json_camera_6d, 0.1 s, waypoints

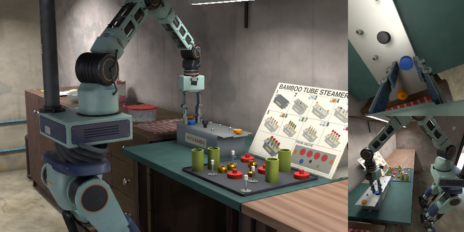R 74 11 2158, 1 98 17, -93 8 -37, 43. Base. Camera 1283, -1 -98 -17
{"arm": {"position": [0.074, 0.011, 2.158], "rotation": [0.374, 0.157, -0.914, -0.927, 0.075, -0.367], "gripper": 0.043}, "base": [0.000, 0.000, 0.000]}

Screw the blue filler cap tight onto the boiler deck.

{"arm": {"position": [0.074, 0.012, 2.158], "rotation": [0.959, 0.045, -0.280, -0.284, 0.166, -0.944], "gripper": 0.044}, "base": [0.000, 0.000, 0.000]}
